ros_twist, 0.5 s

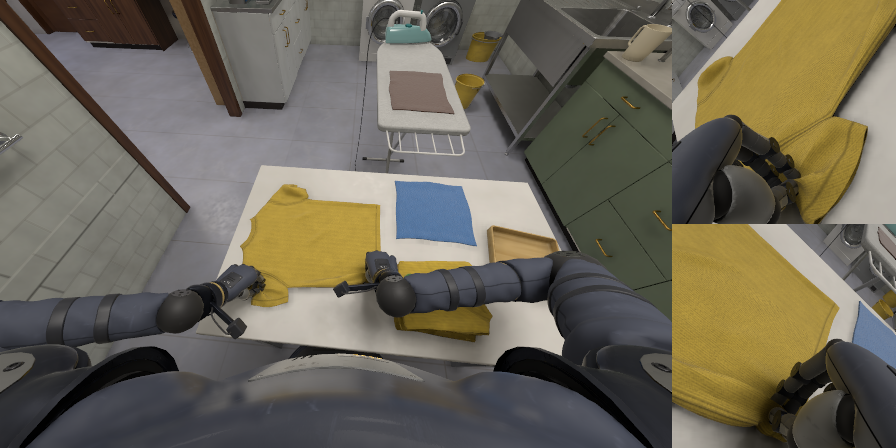R 344 -97 16, 3 0 -100, 100 -1 3, 0, tips 16 44 122, 20 58 126, 4 56 125, -13 51 122, -27 52 109. L 299 220 16, 3 -1 -100, -90 43 -3, 0, tips 18 -47 121, 23 -58 126, 3 -54 125, -13 -50 121, -28 -52 109. Base. Head 0 57. Camera 119 0 631, 54 0 -84, 0 -100 0

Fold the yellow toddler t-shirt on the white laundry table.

right_twist: {linear: {x: 0.002, y: 0.001, z: 0.015}, angular: {x: 0.01, y: 0.12, z: -0.01}}
right_gripper: {position: 0.000}
right_thumb: {thumb_x: -0.001, thumb_y: 0.003, thumb_z: -0.002}
right_index: {index_x: 0.000, index_y: 0.000, index_z: 0.000}
right_middle: {middle_x: 0.000, middle_y: 0.000, middle_z: 0.000}
right_ring: {ring_x: 0.000, ring_y: 0.000, ring_z: 0.000}
right_little: {little_x: 0.000, little_y: 0.000, little_z: 0.000}
left_twist: {linear: {x: 0.007, y: 0.001, z: 0.040}, angular: {x: 0.03, y: 0.12, z: 0.10}}
left_gripper: {position: 0.000}
left_thumb: {thumb_x: 0.000, thumb_y: 0.000, thumb_z: 0.000}
left_index: {index_x: 0.000, index_y: 0.000, index_z: 0.000}
left_middle: {middle_x: 0.000, middle_y: 0.000, middle_z: 0.000}
left_ring: {ring_x: 0.000, ring_y: 0.000, ring_z: 0.000}
left_little: {little_x: 0.000, little_y: 0.000, little_z: 0.000}
cmd_vel: {linear: {x: 0.000, y: 0.000}, angular: {z: 0.000}}
head: {pan: 0.00, tilt: 0.00}
